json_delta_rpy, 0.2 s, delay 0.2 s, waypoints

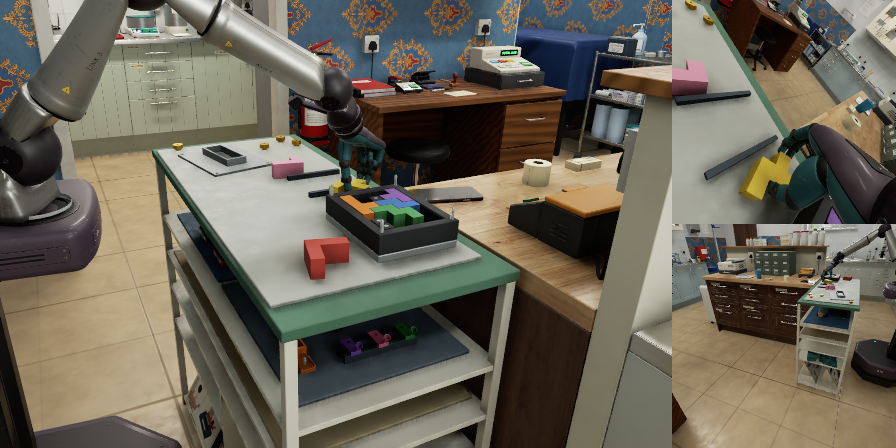R 657 9 907, 0 0 -100, 81 59 0, 41, tips 15 20 124, 24 76 125, 6 76 125, -10 41 58, -21 40 52. Base. Camera 236 -1030 1294, 32 86 -40, 94 -34 2

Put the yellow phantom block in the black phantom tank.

{"arm": {"position": {"x": -0.2, "y": -2.8, "z": 45.5}, "rotation": {"roll": 0.1, "pitch": -0.4, "yaw": -0.7}, "grip": 0.27, "thumb": {"thumb_x": 1.0, "thumb_y": 14.5, "thumb_z": -3.0}, "index": {"index_x": -0.8, "index_y": -8.9, "index_z": -1.0}, "middle": {"middle_x": 0.1, "middle_y": -7.9, "middle_z": -2.0}, "ring": {"ring_x": 0.0, "ring_y": 0.9, "ring_z": -1.6}, "little": {"little_x": 0.0, "little_y": 1.0, "little_z": -0.9}}, "base": {"forward": -0.2, "left": 0.5, "turn_left": 0.0}}
